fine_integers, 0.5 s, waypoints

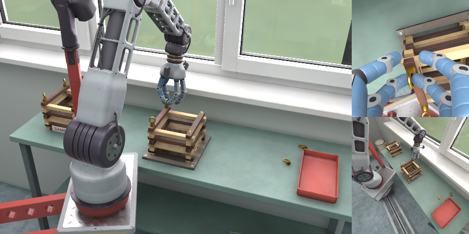R 532 416 868, -13 -16 -98, 79 -61 -1, 23, tips 18 -20 146, 18 19 146, -18 8 145, -18 -8 145. Base. Camera 485 -894 1584, 5 86 -52, 100 -5 0
53161,41567,86779,27266,13497,-2880,2293,1842,-1950,14649,1842,1943,14647,-1842,824,14522,-1842,-779,14493,0,0,0

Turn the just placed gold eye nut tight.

53862,39726,86779,31353,-3590,-3272,2326,1842,-1953,14645,1842,1997,14641,-1842,-610,13940,-1842,490,14101,-56,33,0
